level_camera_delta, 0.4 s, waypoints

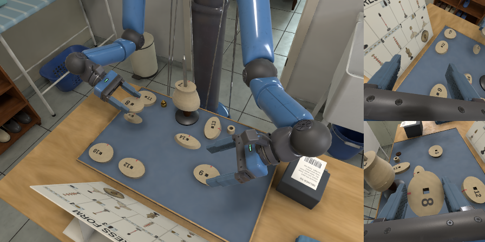R -206 636 600, 79 47 -40, -47 4 -88, 62. L 50 550 301, -83 55 6, 7 0 100, 82. Base. Camera 821, -4 78 63, 100 5 0

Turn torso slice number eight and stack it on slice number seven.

R589384526496499501492 L500500500 B500500500
